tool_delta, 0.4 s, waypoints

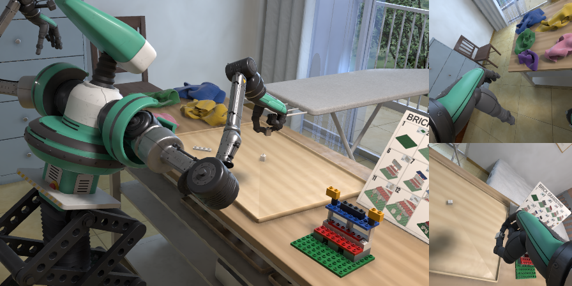R 177 526 1333, 0 100 1, 93 -1 37, 4, tips 18 33 106, 18 60 108, 6 44 63, -10 43 56, -22 42 51. L -570 430 1816, -2 100 -1, -35 -2 -94, 96, tips 15 12 123, 21 -106 124, 4 -106 125, -13 -107 122, -28 -104 102. Base. Camera 719, 2 39 92, 100 -5 0

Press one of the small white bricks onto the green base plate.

R350494519500500487496t501506498i501494497m500500500r500500500l500500500 L500500500500500500500 B500500500
